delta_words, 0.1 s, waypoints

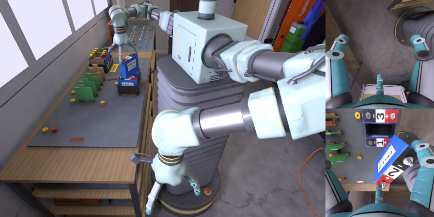R -236 446 1023, 0 100 0, 87 0 -50, 142, tips 0 -112 126, 75 36 143, -66 35 147. L 22 495 244, 0 100 0, -34 0 94, 142, tips 0 82 147, 71 -41 147, -71 -41 147. Base. Camera 729, 1 64 77, 100 -1 0

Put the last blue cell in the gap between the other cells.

R up 5 away 27 cw 17 tipright 1i481497505m522498503 L down 1 near 1 tipaway 0 B500500500
